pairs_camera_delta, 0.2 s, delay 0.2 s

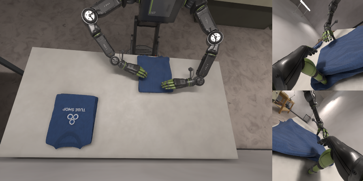R 27 -134 992, 43 41 81, 87 7 -49, 96, tips 15 -12 123, 21 102 125, 4 106 126, -13 107 121, -27 101 104. L 238 -41 977, -69 29 67, 72 14 68, 96, tips 15 13 123, 21 -106 124, 4 -107 125, -12 -107 122, -27 -101 104. Base. Camera 1740, 10 -31 -95

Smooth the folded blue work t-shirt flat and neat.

R: position x=-17 y=+0 z=-3 rotation rx=+0.0 ry=+0.5 rz=+1.3 thumb thumb_x=+0 thumb_y=+0 thumb_z=+0 index index_x=+0 index_y=+4 index_z=-1 middle middle_x=+0 middle_y=+0 middle_z=+0 ring ring_x=+0 ring_y=+0 ring_z=+0 little little_x=-1 little_y=+3 little_z=-2 | L: position x=+25 y=+0 z=+9 rotation rx=+0.0 ry=-0.4 rz=-1.3 thumb thumb_x=+0 thumb_y=+11 thumb_z=-5 index index_x=+0 index_y=+0 index_z=+0 middle middle_x=+0 middle_y=+0 middle_z=+0 ring ring_x=+0 ring_y=+0 ring_z=-1 little little_x=-1 little_y=-3 little_z=-2 | base forward=+0 left=+0 turn_left=+0.0
